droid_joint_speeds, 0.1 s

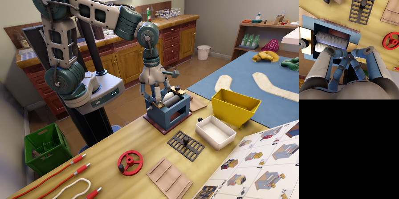R joints 36 -76 12 109 0 57 165, 473 129 157, 2 1 -100, -59 -81 -2, 20, tips 0 -20 157, 23 0 157, 0 19 156, -18 0 156. Torso joints 577. Base. Camera 816 -230 524, -59 55 -60, 73 67 -10

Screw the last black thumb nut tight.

[-0.01, 0.00, -0.03, -0.01, 0.00, 0.04, 0.00, 0.85, 0.000, -0.025, 0.001, 0.024, 0.000, 0.001, 0.000, 0.021, 0.000, -0.022, 0.000, 0.001, 0.000, 0.000, 0.000, 0.00]
